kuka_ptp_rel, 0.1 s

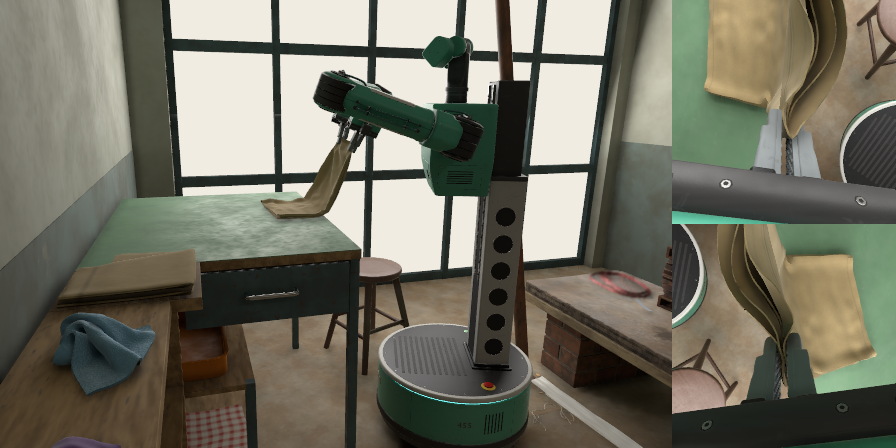R joints 104 65 -82 129 108 -73 -48, 455 -190 1062, 20 45 -87, 87 33 37, 7. L joints 109 14 -84 127 -98 87 42, 406 -61 1050, 44 -20 -87, -87 -33 -36, 5. Torso joints 554. Base. Camera 331 1747 1225, 7 -97 -25, -100 -8 1

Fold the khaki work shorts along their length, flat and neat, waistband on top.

R: PTP_REL {A1 0.21, A2 0.20, A3 0.20, A4 0.35, A5 0.61, A6 -0.55, A7 0.32}
R: GRIP(4.4)
L: PTP_REL {A1 -0.05, A2 -0.02, A3 0.55, A4 -0.11, A5 0.94, A6 -0.34, A7 0.29}
L: GRIP(0.3)
